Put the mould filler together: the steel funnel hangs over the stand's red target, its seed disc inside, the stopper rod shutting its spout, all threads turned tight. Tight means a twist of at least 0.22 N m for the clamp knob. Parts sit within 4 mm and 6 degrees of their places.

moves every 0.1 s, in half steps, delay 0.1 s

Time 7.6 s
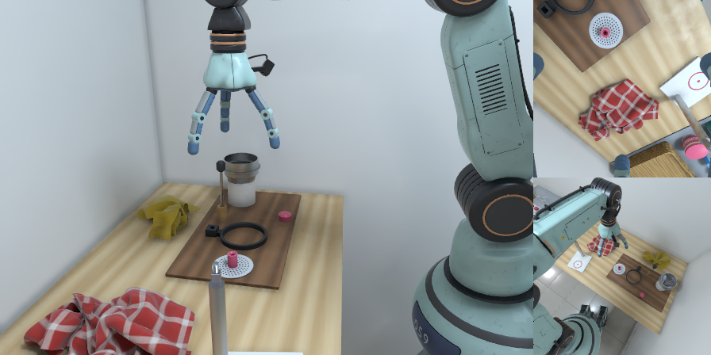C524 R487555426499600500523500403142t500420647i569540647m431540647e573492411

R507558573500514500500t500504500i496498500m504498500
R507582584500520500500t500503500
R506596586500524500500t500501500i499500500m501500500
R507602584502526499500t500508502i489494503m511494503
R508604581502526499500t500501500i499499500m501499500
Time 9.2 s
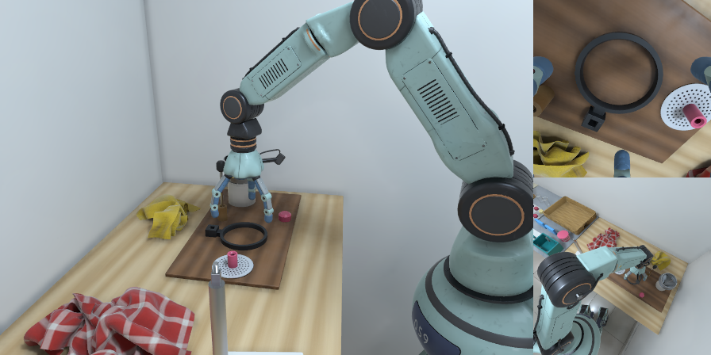C524 R489612468500600500480500402131t500426647i564537647m437536647e552504430

R498512501
R496526502
R496542502
R494552502
R496554502
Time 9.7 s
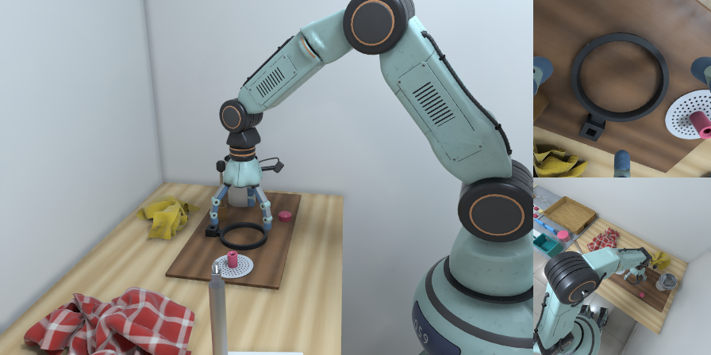C524 R489619468500600500481500402131t500426647i564537647m437536647e550506431

R498548501
R500534500500500500500
R500524500t500507500i495497500m505497500
R500512500t500513500i490494500m510494500
R500506500i490494500m510494500
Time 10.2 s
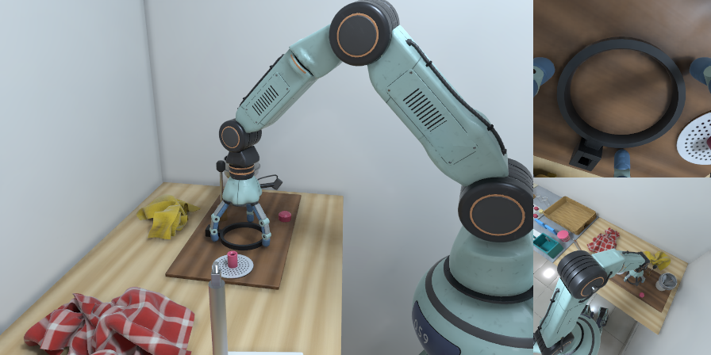C524 R488629468500600500481500402125t500430647i561535647m439535647e545511434

Rt500508500i496498500m504498500
Rt500498501i495497501m506497501
Rt500510502i480488501m521488501
Rt500522501i466480497m534479497
R500498500t500527499i462479495m537479495
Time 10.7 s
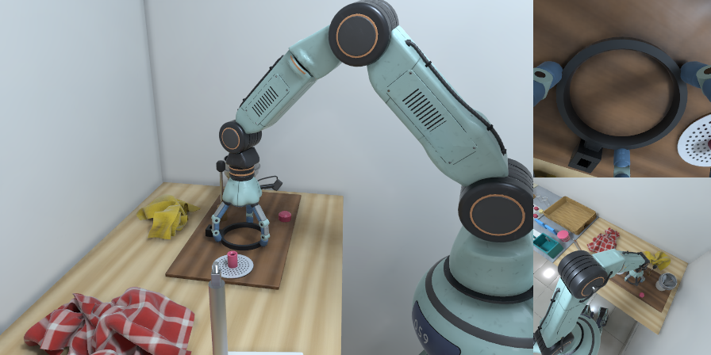C524 R488629468500600500481500402113t500435648i556531647m445532647e545512434

R500482500i463481495
R502462495t500527499
R505442470500498500500t500526499m536481495
R508430440500496500500t500524500i466481496m535482496
R512426415500496500500t500522500i468482497m533483497
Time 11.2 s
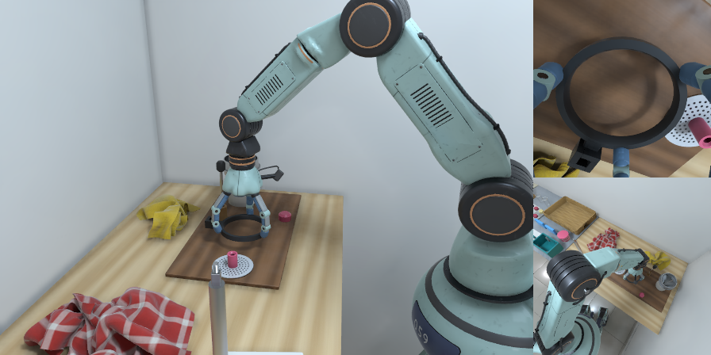C524 R489620464500600500481500402111t500436648i555531647m445530647e548508431

R514426399499496498500t500521500i469483497m531484497
R514428392499494498500t500520500i471484498m529484498
R515432390499494498500t500519500m528485498
R516434387500494500500i472485498
R515438390498494501500t500519500i473485498m527486498
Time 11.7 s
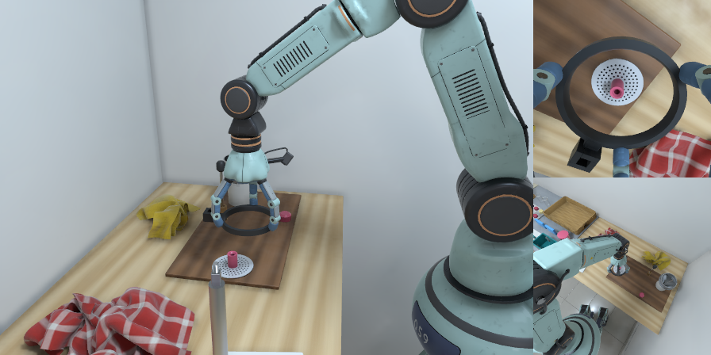C524 R493602439500600501486501401111t500435648i555531647m445530647e564496416

R514440388497494499500i473486499
R514440384497494499500
R515440381499494498500
R515442381499492498500t500518501i474486499m526487499
R514446384497494499500
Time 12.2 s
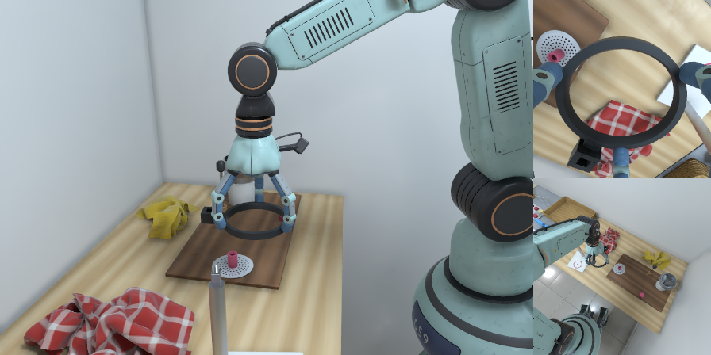C524 R498584405500600501492501400111t500435647i555531647m445530647e578490408

R515448379497494499500
R517452378497494499500
R516454376497494499500t500519500i473485498m527486498
R514466388498496501500
R513480401498496501500
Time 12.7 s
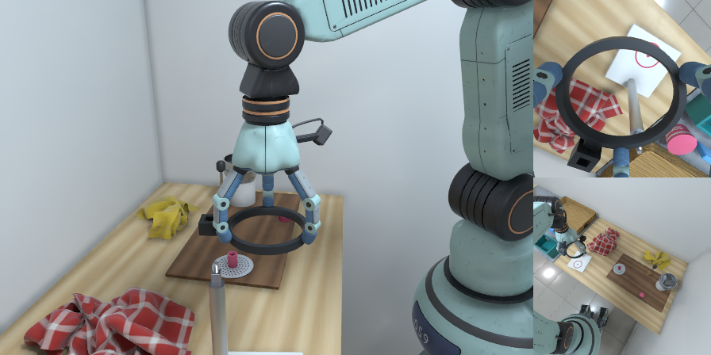C524 R503571372500600501497501400111t500435648i555530647m445530647e581489405

R508498432
R504514462
R502514484
R500506496t500518501i474485499m526486499
hold
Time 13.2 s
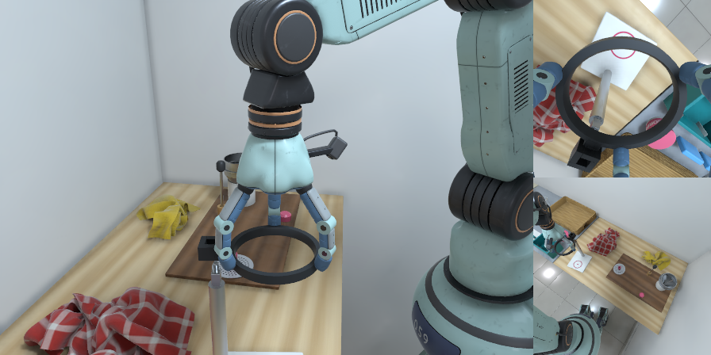C524 R505571359500600500498500400111t500435647i555530647m445530647e578491401

hold
R500502500
R504506500500498500500
R506508500t500520500i473485498m527486498
R506510500500498500500
R502510499
